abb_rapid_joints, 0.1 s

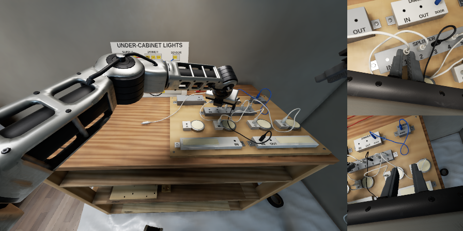R joints 121 70 -101 92 -89 75 17, 531 -401 255, 57 5 -82, 9 -100 0, 26. L joints 96 -10 -106 55 -104 55 -126, 601 -134 82, 55 -20 -81, -34 -94 0, 11. Torso joints 399. Base. Head 8 41. Camera 123 13 400, 75 11 -66, 15 -99 0
T_ROB_R: MoveAbsJ [121.4,70.4,-100.8,91.6,-88.6,75.1,16.9], vmax, fine, tool0;
T_ROB_R: g_MoveTo 25.6;
T_ROB_L: MoveAbsJ [95.9,-9.9,-105.8,54.9,-104.2,55.3,-125.7], vmax, fine, tool0;
T_ROB_L: g_MoveTo 10.6;
Set_torso [399.3];
Set_base [0.0,0.0,0.0];
Set_head [8.5,41.1];

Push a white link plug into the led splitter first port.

T_ROB_L: MoveAbsJ [95.8,-9.9,-105.8,54.8,-104.1,55.3,-125.6], vmax, fine, tool0;
T_ROB_L: g_MoveTo 0.3;
